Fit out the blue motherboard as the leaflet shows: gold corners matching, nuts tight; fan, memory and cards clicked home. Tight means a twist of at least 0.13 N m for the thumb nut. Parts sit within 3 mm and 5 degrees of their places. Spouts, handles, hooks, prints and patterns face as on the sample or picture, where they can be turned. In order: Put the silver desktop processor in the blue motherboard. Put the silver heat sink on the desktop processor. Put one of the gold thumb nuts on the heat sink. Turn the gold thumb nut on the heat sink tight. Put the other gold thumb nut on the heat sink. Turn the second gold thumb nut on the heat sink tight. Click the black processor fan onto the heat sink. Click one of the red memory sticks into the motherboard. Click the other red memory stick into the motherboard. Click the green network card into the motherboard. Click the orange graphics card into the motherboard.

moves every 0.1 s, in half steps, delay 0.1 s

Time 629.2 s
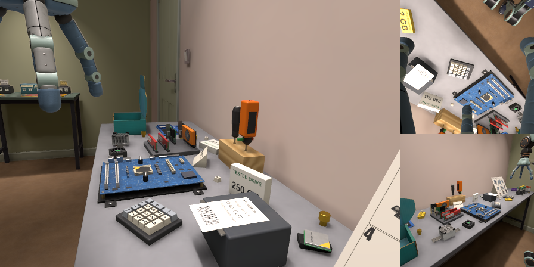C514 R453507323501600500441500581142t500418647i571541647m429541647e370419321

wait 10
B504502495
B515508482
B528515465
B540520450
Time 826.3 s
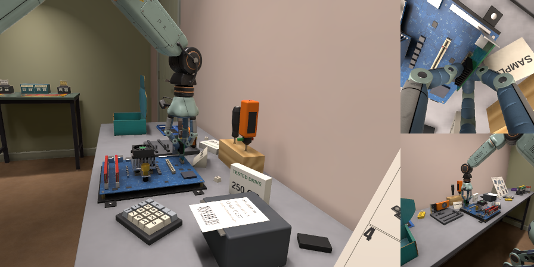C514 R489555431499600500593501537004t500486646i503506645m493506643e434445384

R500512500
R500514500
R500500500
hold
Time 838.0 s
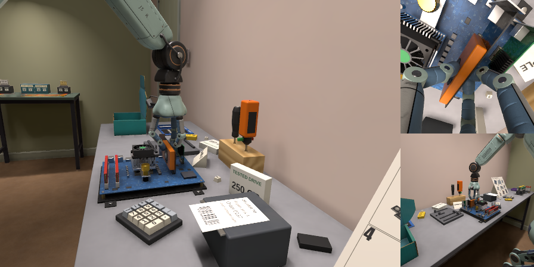C514 R481553419502600501594498533007t500481645i502506645m493507642e427437376

hold
R500500500
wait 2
R500504500
R500510500
R500514500
R500518500
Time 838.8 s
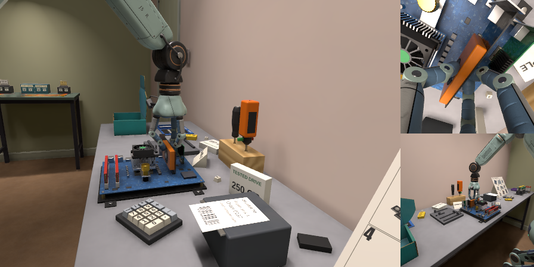C514 R481553419502600501594498533007t500481645i502506645m493506642e427437376

R500520500
R500520500
hold
R500520500
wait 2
R500510500
R500502500
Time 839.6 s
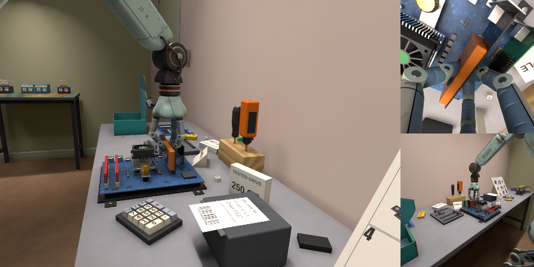C514 R481554419502600501594498533007t500481645i502506645m493507642e428437376

R500498500
R500496500
R500496500
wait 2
Rt500515492i483487486m514491490
R500494500t500501500i499500500m501500500
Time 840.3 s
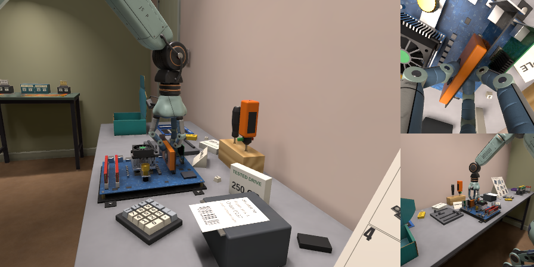C514 R481553419502600501594498533007t500481645i502506645m493507642e427437376

R500488500t500498500i502501500m498501500
R500482500
R500478500t500500499
R500476500
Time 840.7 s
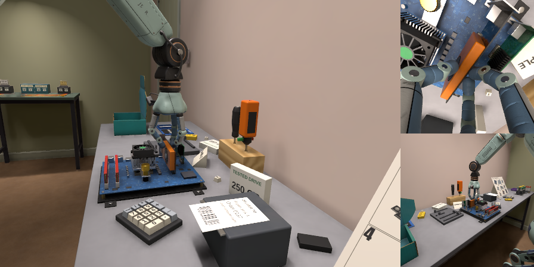C514 R481551419502600501594498533013t500478646i505508646m490508643e426436375

R500480500
R498486501t500501500i510504500m497501502
Rt500502501i511503501m495502503
R500498500i510502501m494502503
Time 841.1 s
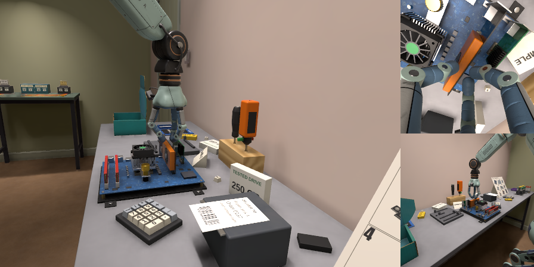C514 R481547419502600501594498533015t500479645i509509645m489508643e425435374

Rt500500501i506501501m495501502
hold
R500498500t500494500i507503500m493504501
R497482499t500487500i512506500m488507501
